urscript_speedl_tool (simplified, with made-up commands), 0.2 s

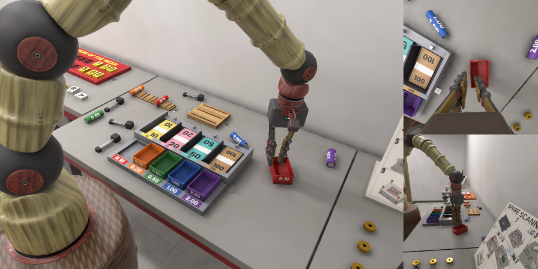R 239 563 659, 0 100 0, 100 0 -2, 19. Base. Camera 630, 2 60 80, 100 -4 0

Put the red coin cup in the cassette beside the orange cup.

speedl(in_tool([0.005, 0.004, 0.003, 0.00, 0.00, 0.00]), a=5)
rq_move(218)
set_base([0.000, 0.000, 0.00])
